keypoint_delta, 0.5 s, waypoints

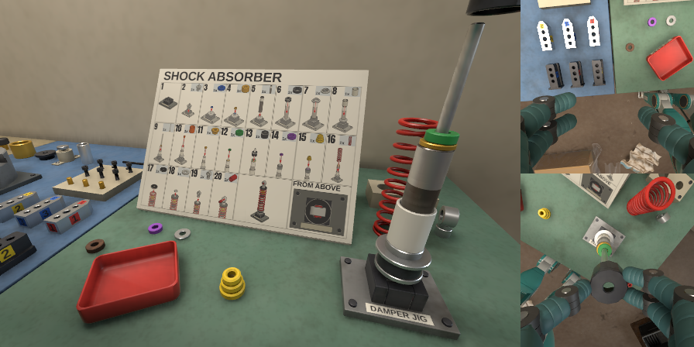R 175 -68 213, 2 100 2, 92 -2 39, 29, tips 0 -23 145, 12 23 146, -12 23 147. L -354 -31 274, 0 100 0, 93 0 -37, 60, tips 0 39 145, 12 -38 146, -12 -38 146. Base. Head 22 25. Camera 277, 0 42 91, 100 0 0

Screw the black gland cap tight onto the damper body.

R494530506513500508486501497t500515495i500487496m500486496 L500500500504500498496500501t500500500i500500500m500500500 B500500500
